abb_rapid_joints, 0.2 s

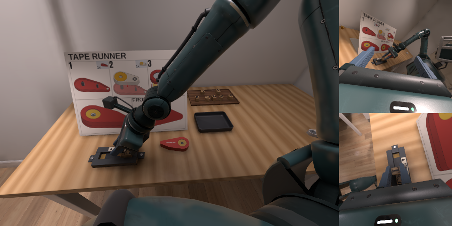R joints 137 9 -140 124 132 2 174, 364 53 62, 15 62 -77, 97 -26 -2, 23. L joints 6 57 57 113 -41 91 2, 289 355 328, 40 -91 -11, -80 -41 44, 110. Torso joints 259. Base. Head -19 42. Camera 108 -28 394, 70 -25 -67, -33 -94 0
T_ROB_R: MoveAbsJ [137.3,8.6,-140.5,124.3,132.0,1.6,173.6], vmax, fine, tool0;
T_ROB_R: g_MoveTo 23.0;
T_ROB_L: MoveAbsJ [6.0,57.5,56.8,113.0,-41.5,90.7,1.7], vmax, fine, tool0;
T_ROB_L: g_MoveTo 110.0;
Set_torso [258.6];
Set_base [0.0,0.0,0.0];
Set_head [-19.3,41.7];

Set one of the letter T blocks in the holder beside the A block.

T_ROB_R: MoveAbsJ [137.0,7.5,-140.3,123.2,133.0,1.7,173.6], vmax, fine, tool0;
T_ROB_R: g_MoveTo 15.2;
Set_base [0.0,0.1,0.0];
